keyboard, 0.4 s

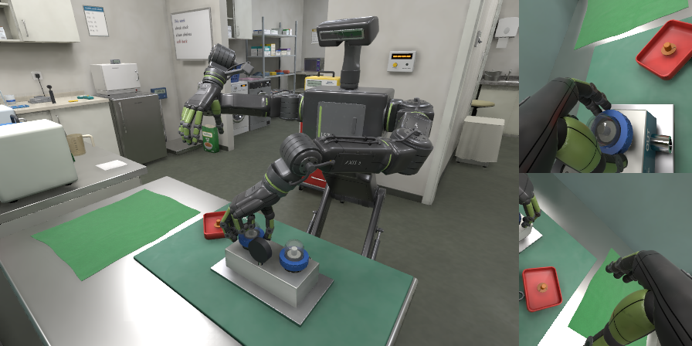R -148 210 766, 0 100 0, -52 0 -85, 96, tips 15 -12 123, 21 106 124, 4 106 125, -13 107 122, -28 104 102. L -26 374 526, 1 100 0, 100 -1 -9, 60, tips 15 -9 125, 24 -84 125, 6 -84 125, -10 -40 58, -22 -41 53. Camera 1289, -1 39 92, 100 2 0

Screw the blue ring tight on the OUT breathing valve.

L> q35 z7 thumb 0 1 0 ring 0 0 6 little 1 2 5
